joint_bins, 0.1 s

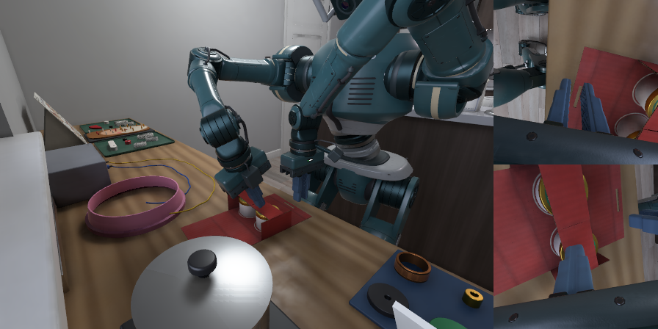R joints 98 12 -115 82 -54 77 -24, 400 -16 852, -42 6 -91, -90 12 42, 0. L joints 117 -1 -127 124 -84 46 16, 266 4 824, 0 1 -100, 99 -13 0, 14. Torso joints 339. Base. Camera 744 344 1147, -60 -70 -38, -75 66 -3

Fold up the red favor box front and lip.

128 128 128 128 128 128 128 9 128 128 128 128 128 128 128 33 128 128 128 128
